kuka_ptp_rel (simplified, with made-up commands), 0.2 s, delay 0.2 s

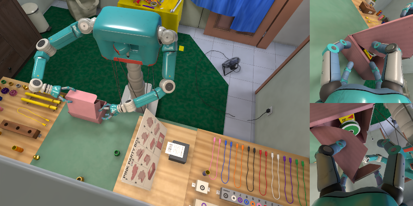R joints 42 64 -41 78 -53 84 71, 453 -314 179, -16 77 -62, -44 51 74, 94, tips 0 -53 123, 54 0 123, 0 54 123, -55 0 122. L joints 44 17 -56 74 -89 26 -51, 497 -95 86, 25 -90 -37, 9 -36 93, 65, tips 0 40 123, 39 0 123, 0 -39 123, -39 0 123. Torso joints 476. Base. Camera 957 350 1253, -46 -8 -88, -19 98 1

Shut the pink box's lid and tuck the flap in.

R: PTP_REL {A1 -3.33, A2 1.45, A3 1.45, A4 4.00, A5 -1.25, A6 -4.66, A7 -2.68}
R: GRIP(91.3)
R: SET_middle({middle_x 0.0, middle_y -1.1, middle_z 0.9})
L: PTP_REL {A1 -0.06, A2 0.77, A3 -1.05, A4 1.48, A5 -3.36, A6 -1.79, A7 4.53}
L: GRIP(65.8)
